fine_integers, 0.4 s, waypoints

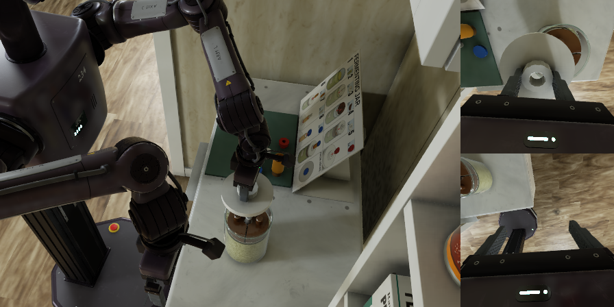R 445 -296 367, 0 0 -100, 0 -100 0, 110. L 532 10 222, 0 0 -100, -9 -100 0, 51. Base. Camera 607 -571 1095, -13 61 -78, 97 24 2
44518,-29613,36663,31410,4,-27,11000,53239,1029,22205,-31353,1433,40,5092,0,0,0

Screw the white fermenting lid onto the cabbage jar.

44560,-29700,36626,31405,3,-14,11000,54690,-3288,21515,-31348,1445,12,4093,4,-4,-6
